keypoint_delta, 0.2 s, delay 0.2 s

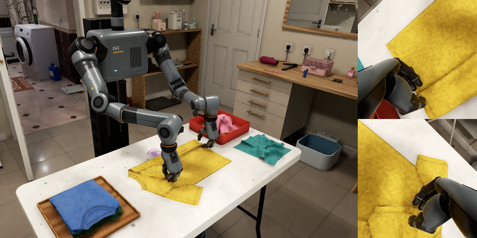R -23 694 928, -38 84 39, 58 55 -61, 22, tips 17 27 124, 25 66 124, 6 66 125, -13 40 66. L 143 698 1196, -39 82 42, -56 -57 59, 23, tips 17 -27 124, 25 -66 124, 6 -66 125, -13 -40 67. Base. Camera 735, 2 43 90, 100 -4 0

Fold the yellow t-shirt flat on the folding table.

R503483498504509494515511483t500496500i501503500m500504500r500500500 L502483498504508494515510482t500504500i500496500m500496500r500500500
